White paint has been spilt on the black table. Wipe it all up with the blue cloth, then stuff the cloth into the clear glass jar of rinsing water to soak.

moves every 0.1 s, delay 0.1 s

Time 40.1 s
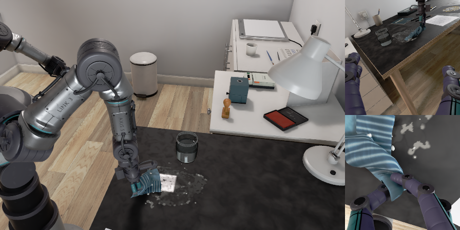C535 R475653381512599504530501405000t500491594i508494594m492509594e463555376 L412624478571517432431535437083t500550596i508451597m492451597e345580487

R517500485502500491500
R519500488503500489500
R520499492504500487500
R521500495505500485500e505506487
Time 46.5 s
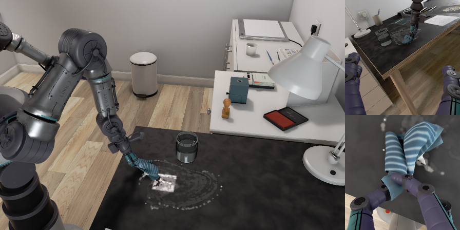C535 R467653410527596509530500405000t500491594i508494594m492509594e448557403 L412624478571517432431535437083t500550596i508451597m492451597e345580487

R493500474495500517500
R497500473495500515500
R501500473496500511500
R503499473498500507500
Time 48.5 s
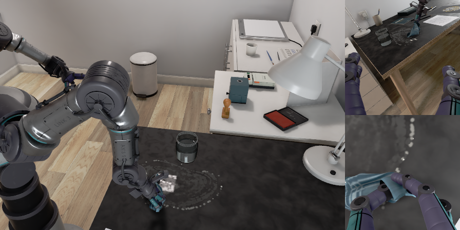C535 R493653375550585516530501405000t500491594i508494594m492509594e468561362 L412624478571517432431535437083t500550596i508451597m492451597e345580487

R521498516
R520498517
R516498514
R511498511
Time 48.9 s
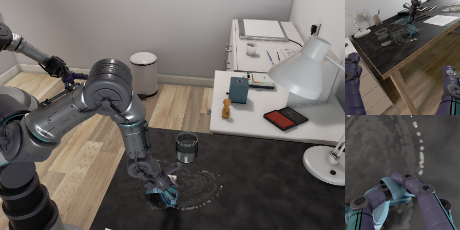C535 R502652382551585516530500405000t500491594i508494594m492509594e468562368 L412624478571517432431535437083t500550596i508451597m492451597e345580487

R505499506
hold
R500500500
hold
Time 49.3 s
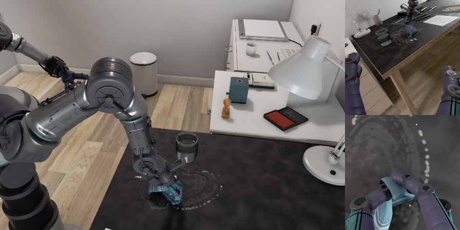C535 R503652383551585516530500405000t500491594i508494594m492509594e468562370 L412624478571517432431535437083t500550596i508451597m492451597e345580487

hold
hold
hold
hold
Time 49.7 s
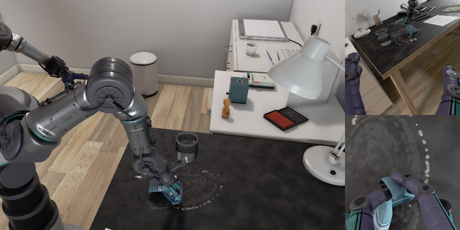C535 R503652383551585516530500405000t500491594i508494594m492509594e468562370 L412624478571517432431535437083t500550596i508451597m492451597e345580487

hold
R499500505
R498501511
R497503516
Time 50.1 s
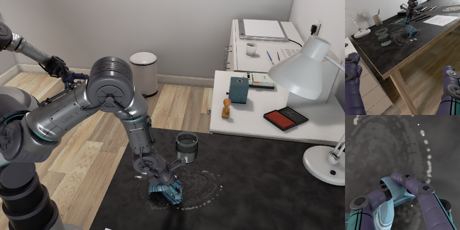C535 R503652385551585516530500405000t500491594i508494594m492509594e468562372 L412624478571517432431535437083t500550596i508451597m492451597e345580487

R496504520
R494504522
R492504521
R490504519
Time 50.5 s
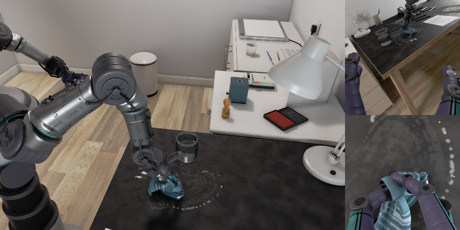C535 R500654394551585516530500405000t500491594i508494594m492509594e468563381 L412624478571517432431535437083t500550596i508451597m492451597e345580487

R489504517
R487504516
R486504514
R485504513
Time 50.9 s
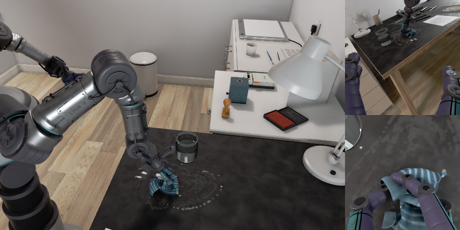C535 R495656401551585516530500405000t500491594i508494594m492509594e466565388 L412624478571517432431535437083t500550596i508451597m492451597e345580487

R485503513
R484503512
R484504511
R484503509e493503515
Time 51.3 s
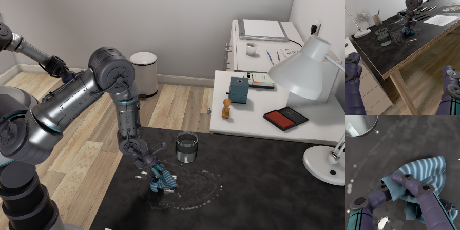C535 R488657406551585516530500405000t500491594i508494594m492509594e464566395 L412624478571517432431535437083t500550596i508451597m492451597e345580487

R484503508e492502514
R484502507e493502512
R485502506e494502510
R484502506e494502510
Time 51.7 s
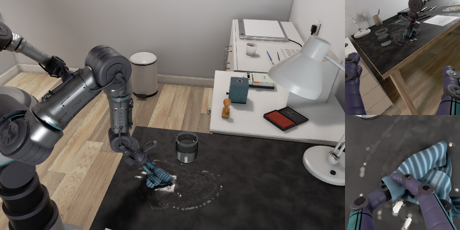C535 R482658410551585516530500405000t500491594i508494594m492509594e461567400 L412624478571517432431535437083t500550596i508451597m492451597e345579487

R484502505e493502510
R484501505e492502510
R484501505e492501510
R484500505500500503500e492499508
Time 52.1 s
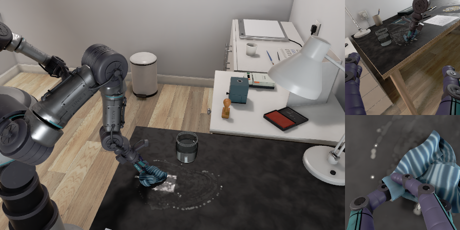C535 R475659412551585516530500405000t500491594i508494594m492509594e457567404 L412624478571517432431535437083t500550596i508451597m492451597e345580487

R484500505499500506500e492495505
R484499505498500508500e491494503
R483498504497500508500e491493502
R483497502497500509500e492492501
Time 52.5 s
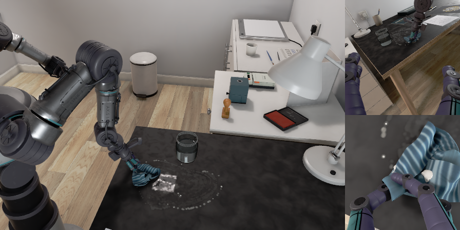C535 R468659414542590514530500405000t500491594i508494595m492509594e454565406 L412624478571517432431535437083t500550596i508451597m492451597e345580487

R484497499497500510500
R485497495496500512500
R486497492496500514500
R489496489496500514500
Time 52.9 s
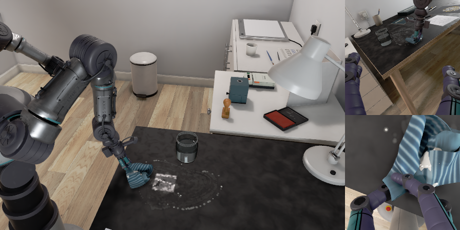C535 R461658412525596509530501405000t500492594i508494595m492509594e452561404 L412624478571517432431535437083t500550596i508451597m492451597e346579487

R492496486495500514500
R494496484496500513500
R498497483497500511500
R502498482497500507500
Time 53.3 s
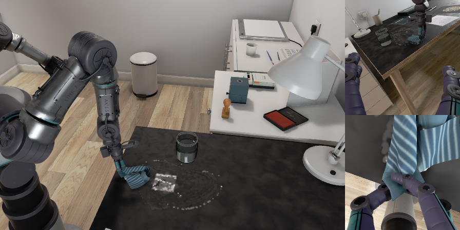C535 R458657406507600503530501405000t500492594i508494595m492509594e454558399 L412624478571517432431535437083t500550596i508451597m492451597e346579487

R504498482498500505500
R506498483499500504500
R509498484499500503500
R510498484499500502500
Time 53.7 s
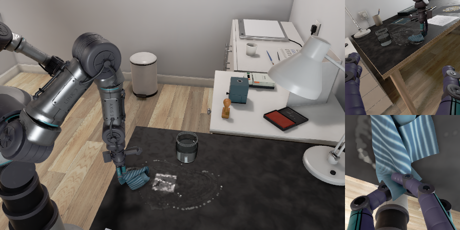C535 R461656398501600501530501405000t500492594i508494595m492509594e457558394 L412624478571517432431535437083t500550596i508451597m492451597e346579487

R511498485499500502500
R513498487500500498500
R515498488502500493500
R517499489503500491500
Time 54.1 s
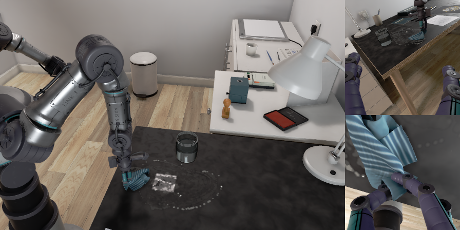C535 R466655393504600501530500405000t500492594i508494595m492509594e460557388 L412624478571517432431535437083t500550596i508451597m492451597e346579487

R518499490503500491500
R518499492503500491500
R518499493503500491500
R519499494503500490500
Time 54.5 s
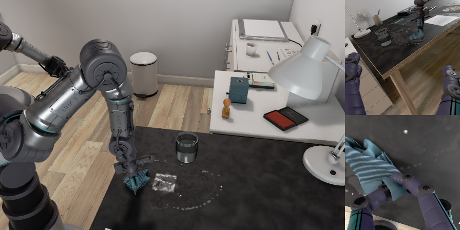C535 R474655389517598506530501405000t500492594i508494595m492509594e463557381 L412624478571517432431535437083t500550596i508451597m492451597e346579487

R520498495503500490500
R520498498503500489500
R519499500503500488500
R519499501504500488500
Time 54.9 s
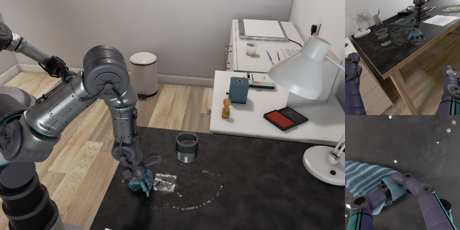C535 R483654388532594510530500405000t500492594i508494595m492509594e466559375 L412624478571517432431535437083t500550596i508451597m492451597e346579487

R520499501504500489500
R520499501504500489500
R519499502503500489500
R520499502502500492500
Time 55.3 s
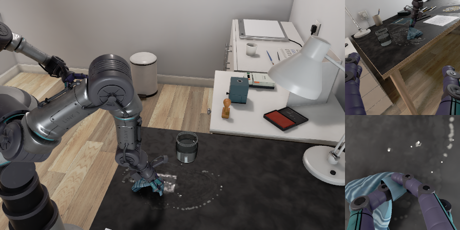C535 R491654389547587515530500405000t500492594i508494595m492509594e469562371 L412624478571517432431535437083t500550596i508451597m492451597e346579487

R520499502501500496500
R520498502
R520498502
R520499502
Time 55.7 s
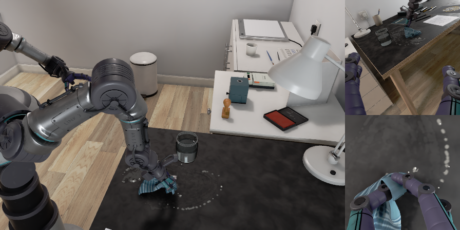C535 R500653390550585516530500405000t500492594i508494595m492509594e470563371 L412624478571517432431535437083t500550596i508451597m492451597e346579487

R520499502
R517499502
R513499502
R507499501
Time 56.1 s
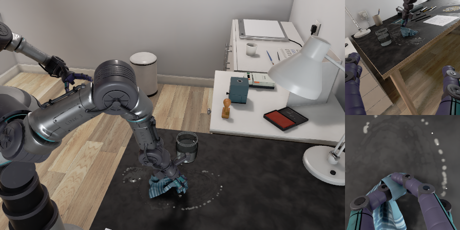C535 R508653390550585516530500405000t500492594i508494595m492509594e470564372 L412624478571517432431535437083t500550596i508451597m492451597e346579487

hold
hold
hold
hold
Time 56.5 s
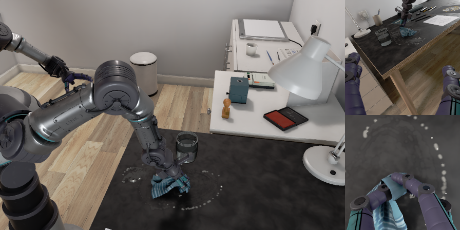C535 R508653390550585516530500405000t500492594i508494595m492509594e470565372 L412624478571517432431535437083t500550596i508451597m492451597e346579487

hold
hold
hold
hold
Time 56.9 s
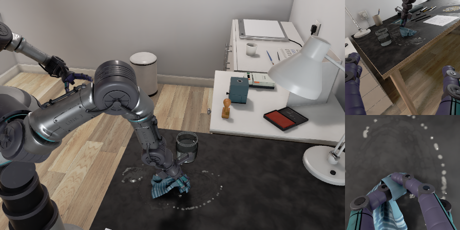C535 R508653390550585516530500405000t500492594i508494595m492509594e470565372 L412624478571517432431535437083t500550596i508451597m492451597e346579487

R504500504
R508501508
R513503513
R517504517
